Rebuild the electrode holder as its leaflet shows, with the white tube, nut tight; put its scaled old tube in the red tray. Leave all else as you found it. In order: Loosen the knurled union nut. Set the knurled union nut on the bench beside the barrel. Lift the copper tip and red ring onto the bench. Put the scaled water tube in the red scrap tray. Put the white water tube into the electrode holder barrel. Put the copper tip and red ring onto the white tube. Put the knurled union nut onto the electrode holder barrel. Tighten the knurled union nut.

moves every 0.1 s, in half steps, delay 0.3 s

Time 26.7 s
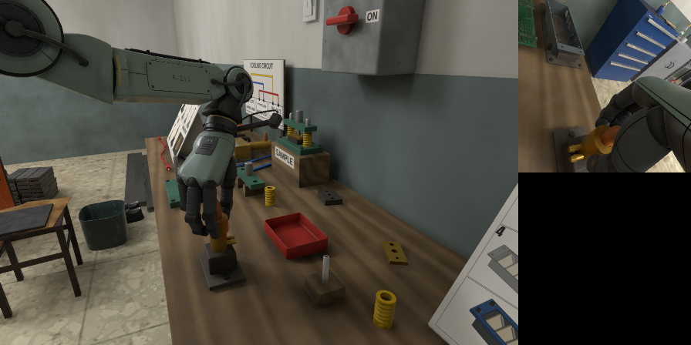C521 R477571376499600500474500403036t520527649i531583651m508581650r487549580e421493350

R500500500499418498500i498482495r500500497
R501500502501416497500r500500497
R501498502502416499500r500500497
R501498502501416497500r500501497
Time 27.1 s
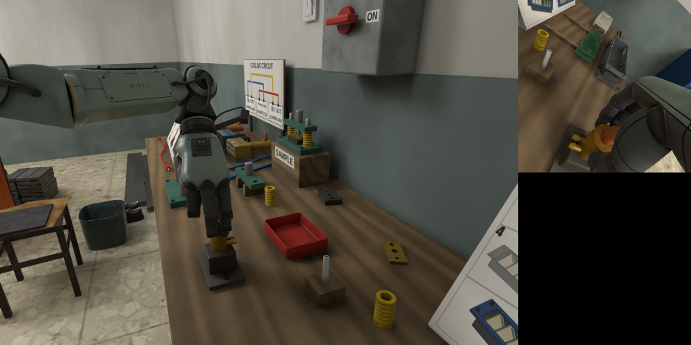C521 R477571376499600500536500407032t520530648i531582650m508580649r487549575e405504340

R501500502501416497500
R501498502502420499500r500501497
R501498502502426499500
R499498503501430497500
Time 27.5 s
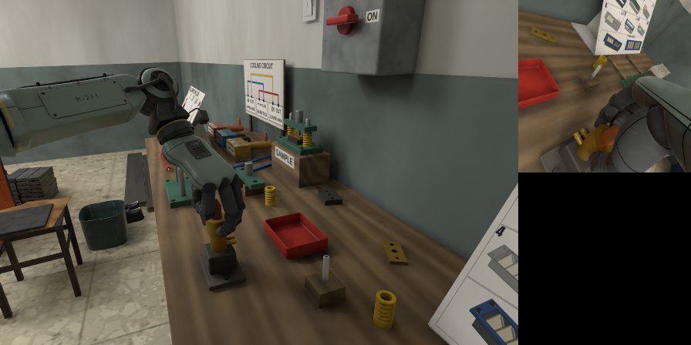C521 R477571376499600499585500447032t519530648i532581650m508581649r487549571e392511325

R498498501502436499500t504529491i497483495r500501498
R498498501502440499500
R499498503500442500500
R499498503500444500500
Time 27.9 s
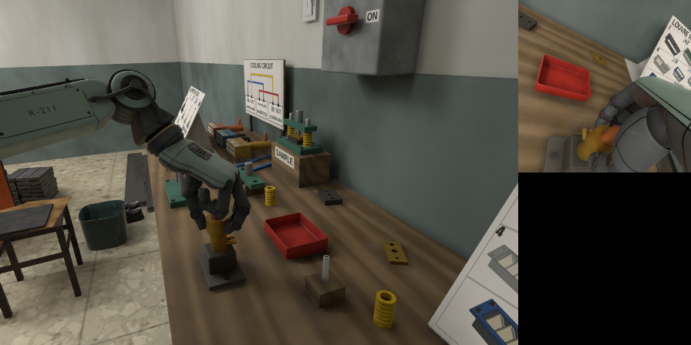C521 R477571376500600499600500499032t519530648i532581650m508581649r487550569e384514314

R498498501502448499500
R498498501502450499500
R499498503500450500500
R498498501500448500500
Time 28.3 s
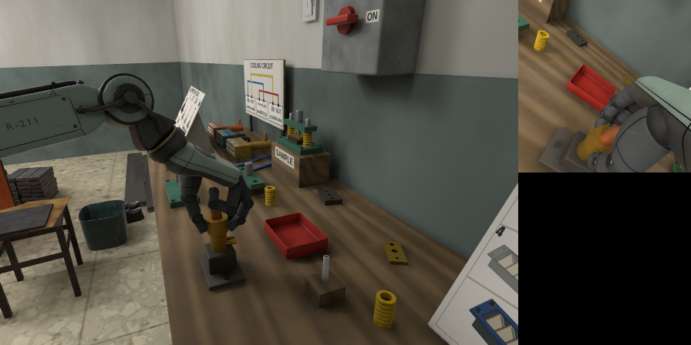C521 R477571376500600499591500540032t519530648i532581650m508581649r487551567e381514310

R498498501500448500500
R498498501501446502500
R498498501501444502500
R498498501500440500500
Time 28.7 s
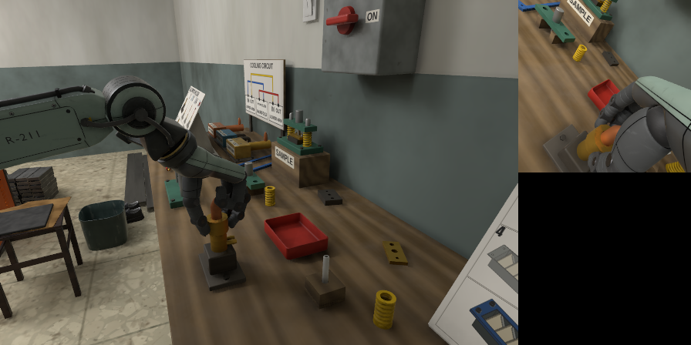C521 R477571376501600499569500572032t519530648i532581650m508580649r487551567e383514311

R498498501500436500500
R498498501501430502500
R498498501501426502500
R498498501498420501500
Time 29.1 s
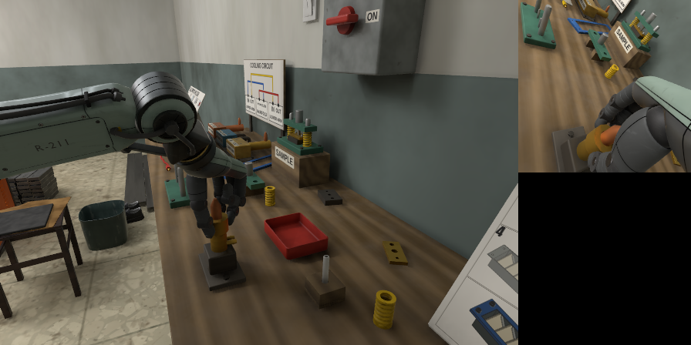C521 R477571376501600500529500596032t519530648i532581650m508580649r487551567e393513314

R498498501498416501500
R498498501499412503500
R498498501498408501500
R498498501498408501500
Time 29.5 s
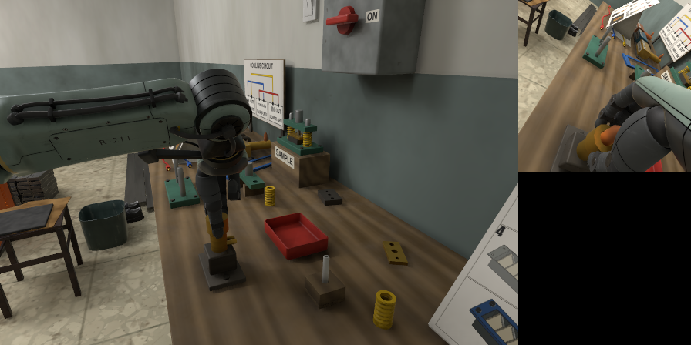C521 R477571377501600500470500595032t520529648i532581650m508580649r487551567e410507319

R497498499498412501500
R497498499498412501500i497482495m500489496r500501500
R499498498498410501500
R499498498498428501500
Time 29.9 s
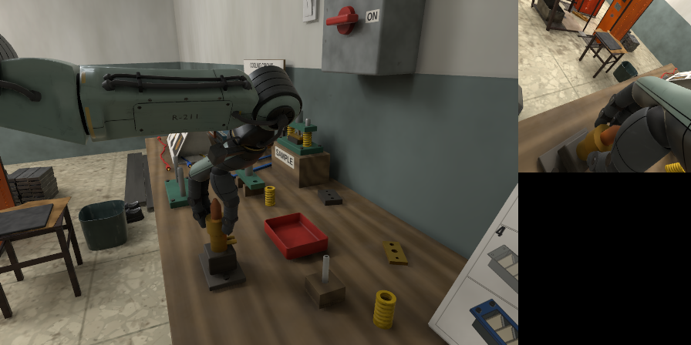C521 R477571377501600501416500554032t521529648i532581650m508580649r487551567e428496330

R499498498497464502500
hold
R499498498497498499500
hold
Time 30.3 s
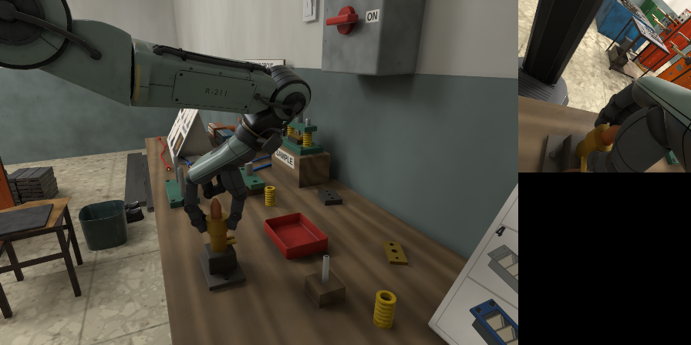C521 R477570377500600502400499507032t521530648i532581650m508580649r487552567e437487340

hold
hold
hold
R498496497
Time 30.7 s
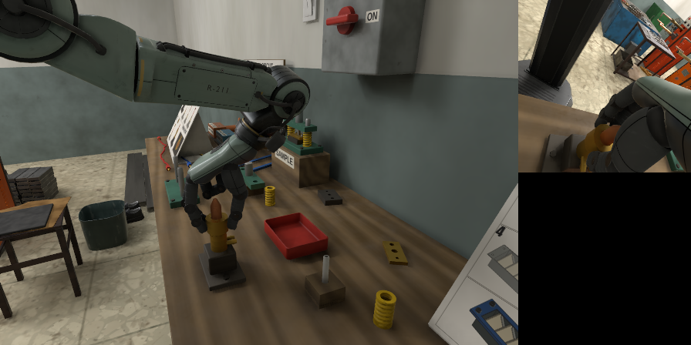C521 R477570377500600500400500506032t521530648i532581650m508580649r487552567e437486340

hold
hold
R498496497500502500500t502524493i497485496m500491497
R498496497500504500500t501509498i499494499m500496499
R498496497500510500500t500499500i500501500m500501500
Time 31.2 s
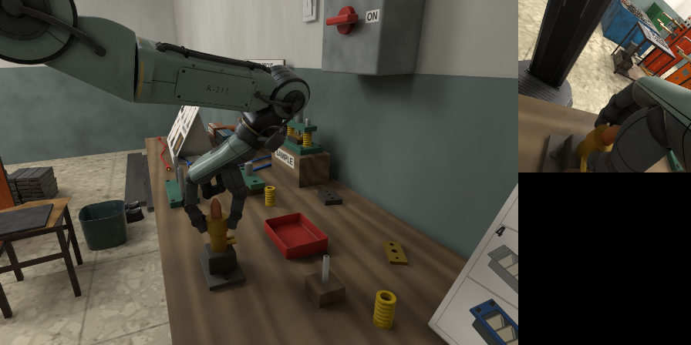C521 R477570377500600500400500506032t520530648i532581650m508580649r487552567e436487340

R498496497500522500500
R501498497500550500500t501500500i500501500
R501500497500576500500t501500500i500501500m500501500
R499500498502586499500t501499500i500503500m500502500
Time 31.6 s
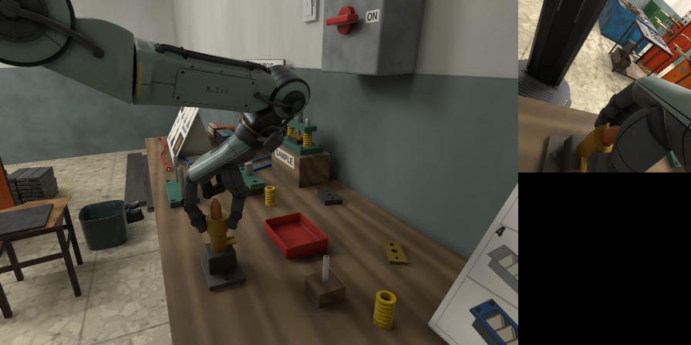C521 R477570377500600500401500513035t519527649i532582651m508582650r487552567e435489338

R499500498502588499500t501496500i500506500m500504500r500499503
R499500498502590499500t500497500m500505499r500497507
R500502500502592499500i499502500m500503500r500497508
R498502501502590499500t499500500r500498508
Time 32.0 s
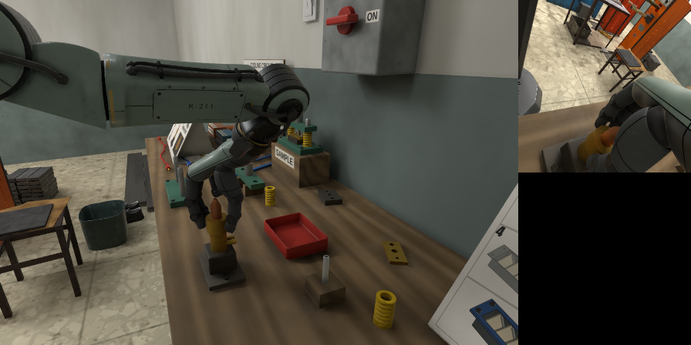C521 R477570376501600500423501563039t520526649i532584651m508584650r487552567e424500326

R497500499502588499500i499499499
R499500498502584499500r500500504
R500500500502578499500
R498500501502572499500
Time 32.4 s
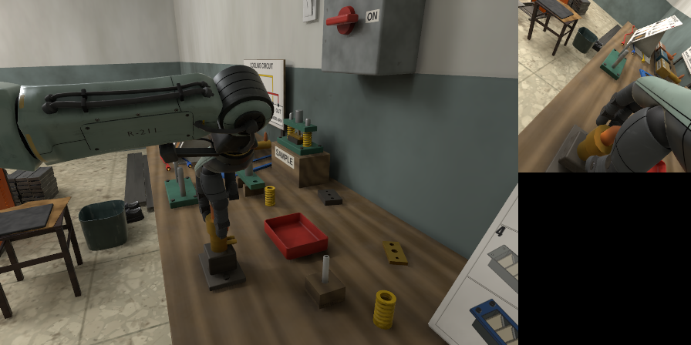C521 R477570376500600499480501598045t520524649i531588651m508588650r487548577e405509317

R498500501501566497500
R500500500499562498500
R500500500499558498500
R501500502501556497500
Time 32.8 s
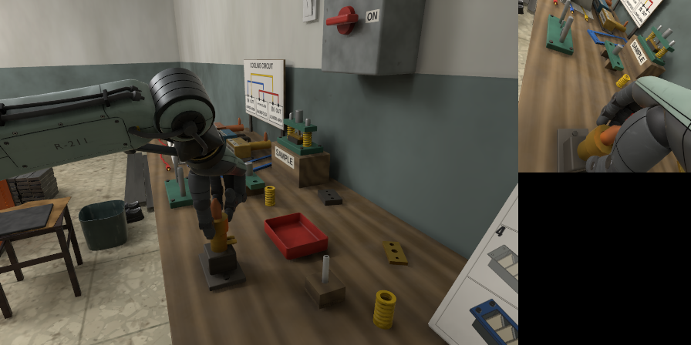C521 R477570376500600500537500593044t519524649i531587650m508588650r487548580e390513313

R501500502501554497500
R498500501499552498500
R498500501499550498500
R500500500499550498500
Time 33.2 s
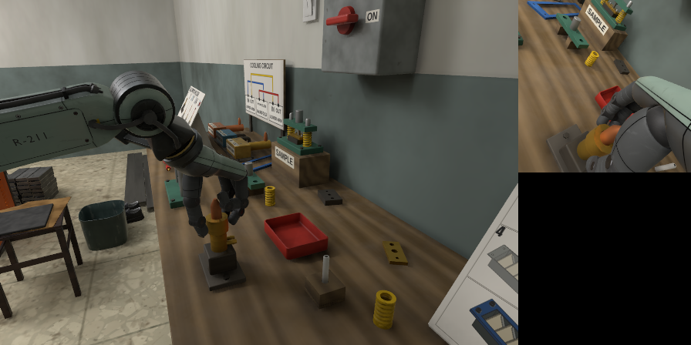C521 R477570376500600500573500568044t519524649i531587650m508588650r487548580e382514310

R500500500500552500500
R501500502500554500500
R501500502499556498500
R500500500499558498500
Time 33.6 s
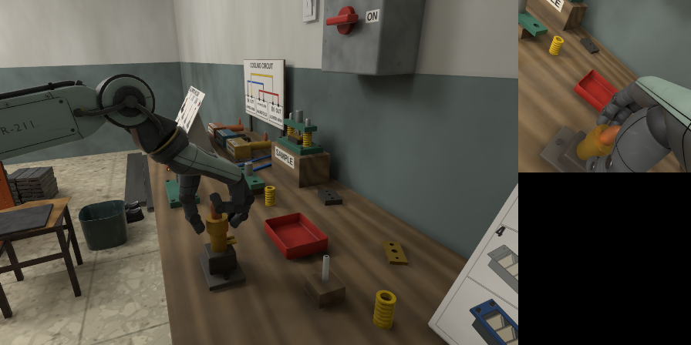C521 R477570376500600499594500535044t519524649i531587650m508588650r487548580e381514311

R498500501500562500500
R499500503498568501500
R501500502498572501500
R501500502499578503500
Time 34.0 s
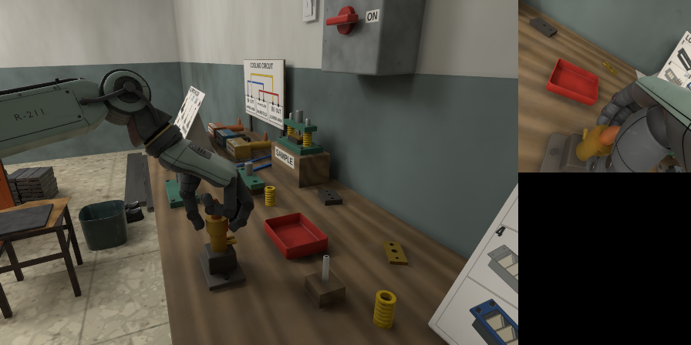C521 R477570376500600500600500491044t519524649i531587650m508588650r487548580e384514316

R500502500499582503500
R500500500499584503500
R500500500499586503500
R501498502499586503500
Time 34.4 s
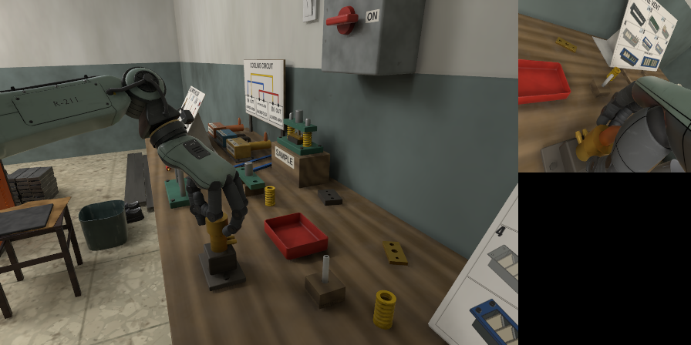C521 R477570376500600501579500438044t519524649i531587650m508588650r487548580e394510329

R500500500498584504500
R500500500498582504500
R500498500499582503500
R500498500501560502500
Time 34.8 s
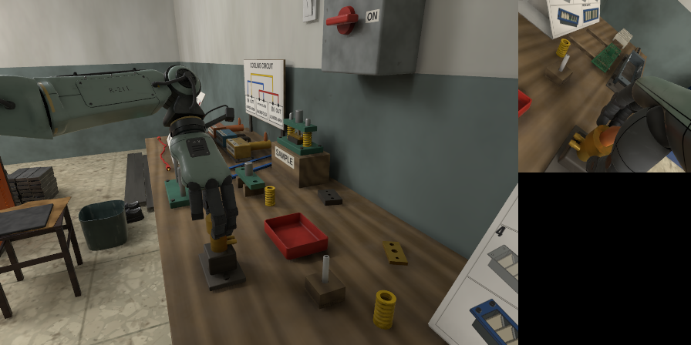C521 R477570376501600501525500403044t519524649i531587650m508588650r487548580e409501343

R500498500502526503500
hold
R499498498
Ri500501500
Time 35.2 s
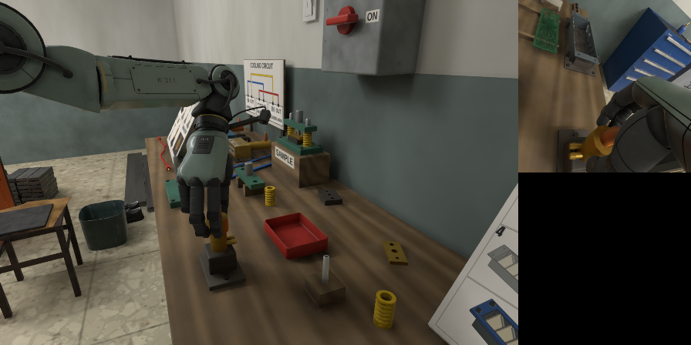C521 R477570376501600500476500403044t519524649i531587650m508588650r487548580e419494349

Rt500504500i500497500m500496500
R501502502t500505500i500496500m500495500
R501502502500498500500m500495500
Rt500499500i500496500m500495500
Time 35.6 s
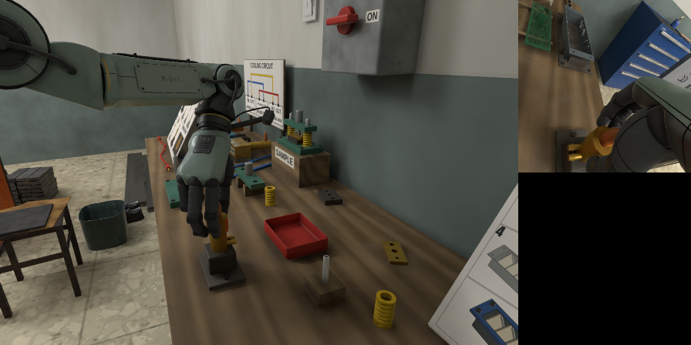C521 R477570376500600500475500403045t519524649i531588650m508588650r487548580e420493349

R497500499498492501500i500496500m500498500
R497502499498480501500m500500499
R500502500500458500500t501507499i500499500m500497499
R501500502502434499500t502519496i499493498m500492497r500500497
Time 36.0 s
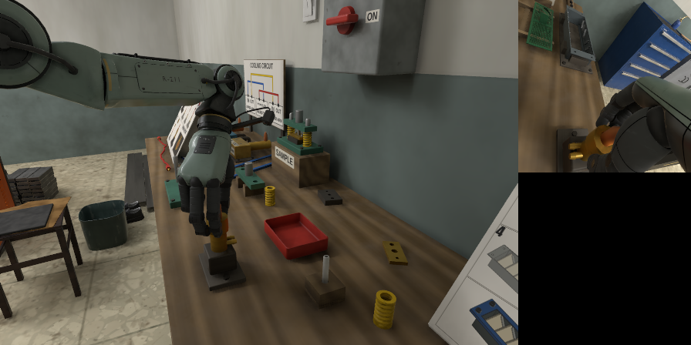C521 R477570376500600500477500403038t519526649i531583650m508582650r487548580e419494349

R499500503502420499500t503529492i498488496m499487495r500500496
R500500500501416497500t502529492i498486496m499486495
R500498500501414497500t501528492i498485496m499485495r500500496
R500498500499412498500
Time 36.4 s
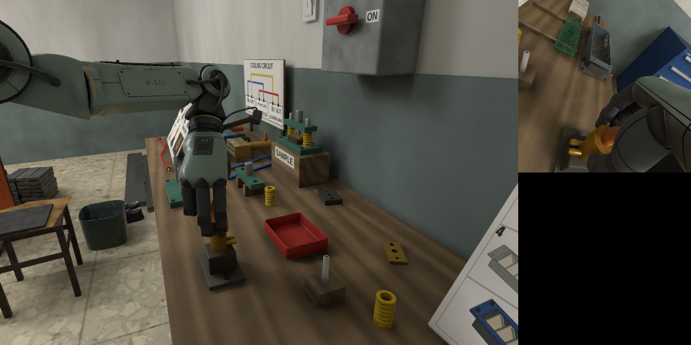C521 R477570376499600500515500401033t521529648i531582650m508581649r487548578e408502343

R500498500501414497500t500528492r500500497
R500498500502416499500r500501497
R500498500502420499500
R499498498502424499500r500501497
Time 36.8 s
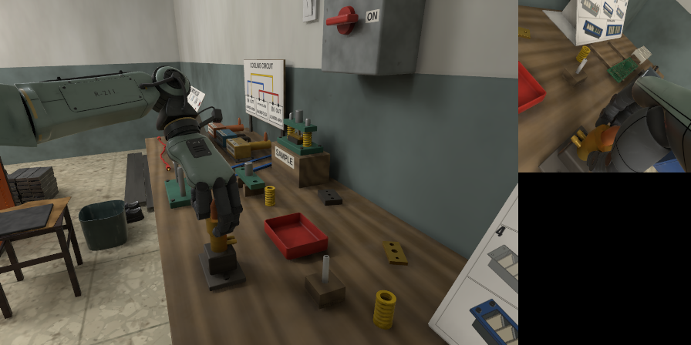C521 R477570376499600499572500431032t521530648i530582649m507580649r487549574e394510328

R499498498501428497500
R500498500503434498500t499527491r500501497
R500498500503440498500
R500498500502444499500
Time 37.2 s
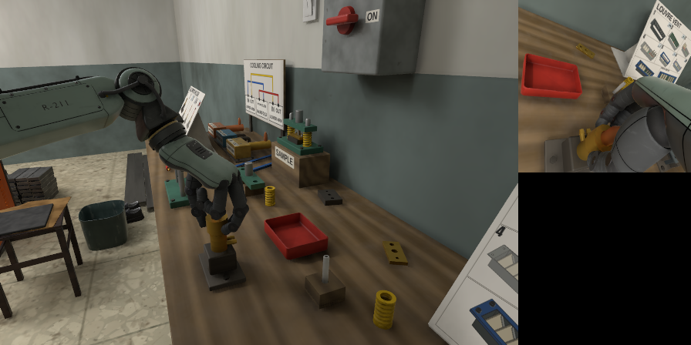C521 R477570376499600498599501484032t521530648i530582650m507580649r487550570e385513316

R500498500502446499500r500501499
R500498500502448499500
R499496498502450499500
R499496498503450501500
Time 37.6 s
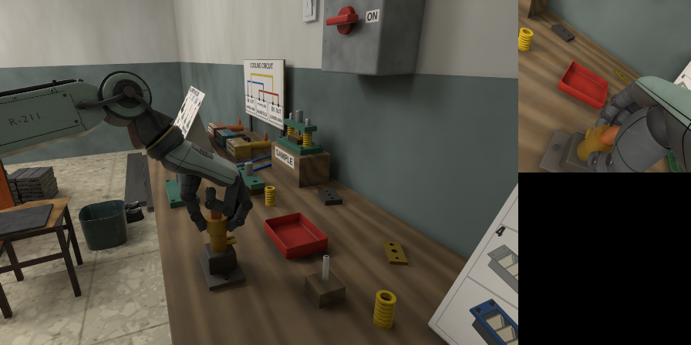C521 R477570376500600499596500529032t520530648i530581650m507581649r487551568e381514311

R500496500501450502500
R500496500500448500500
R500496500500446500500
R500494500501442502500
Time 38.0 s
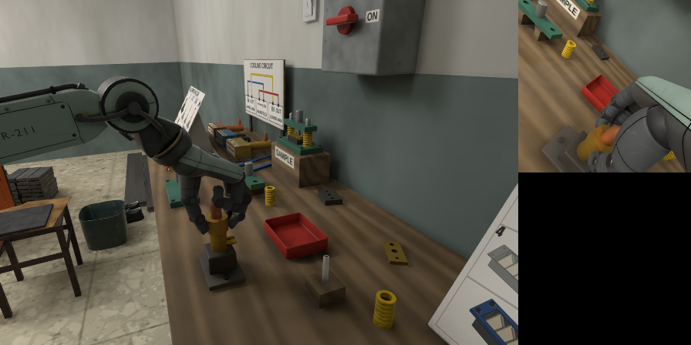C521 R477570376501600499577500563032t519530648i530581650m507581650r487551567e382514310

R500494500501440502500
R500494500500436500500
R500494500500430500500
R500494500500424500500
